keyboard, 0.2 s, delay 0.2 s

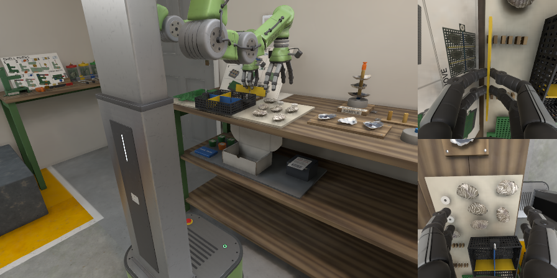R 286 230 1079, 0 100 0, -69 0 -72, 126, tips 18 -74 147, 18 74 147, -18 74 147, -18 -74 147. L 216 309 1416, 0 100 -1, -69 0 -72, 0, tips 18 9 145, 18 -5 145, -18 -5 145, -18 8 145. Base. Camera 1180, -2 40 92, 100 6 0

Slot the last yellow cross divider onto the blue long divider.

L> r20
